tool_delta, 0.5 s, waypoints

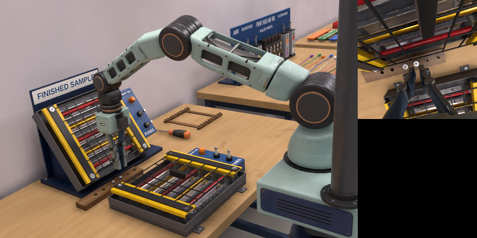R -248 633 1301, 1 100 -1, 60 0 80, 13. Base. Camera 714, -3 36 93, 100 8 0

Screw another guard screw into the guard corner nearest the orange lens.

R505498504500501496500
